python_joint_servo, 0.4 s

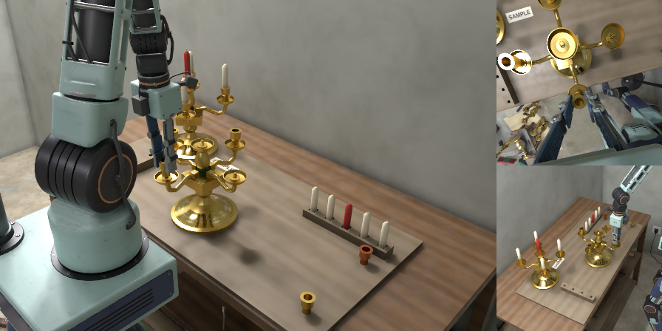R joints -16 16 25 128 -15 39 52, 322 218 1020, 3 -3 -100, 1 -100 3, 28. Torso joints 441. Base. Camera -275 -615 1613, 62 60 -51, 70 -71 1
arm.servo_j([-0.280, 0.273, 0.438, 2.233, -0.258, 0.676, 0.899])
arm.gripper.move(0.028)
torso.move(0.441)
base.move(0.000, 0.000, 0.000)

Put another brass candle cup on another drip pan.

arm.servo_j([-0.285, 0.284, 0.433, 2.237, -0.268, 0.662, 0.909])
arm.gripper.move(0.019)
